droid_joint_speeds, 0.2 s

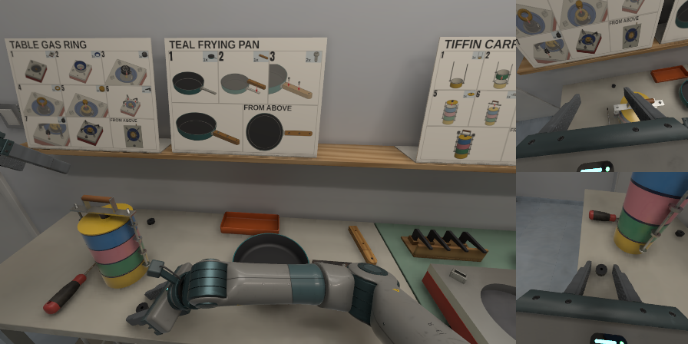R joints 61 0 -85 108 -138 58 28, 430 322 18, 13 76 -64, 99 -17 0, 51. L joints 100 90 -64 117 -93 81 26, 536 543 343, 71 -2 -71, -3 -100 0, 105. Torso joints 630. Base. Head 5 28. Camera 145 12 563, 88 8 -47, 9 -100 0

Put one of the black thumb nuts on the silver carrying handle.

[0.00, 0.00, 0.00, 0.00, 0.01, 0.00, 0.00, 1.00, 0.00, 0.00, 0.00, 0.00, 0.00, 0.00, 0.00, 0.18, 0.000, 0.000, 0.000, 0.00, 0.00, 0.00]
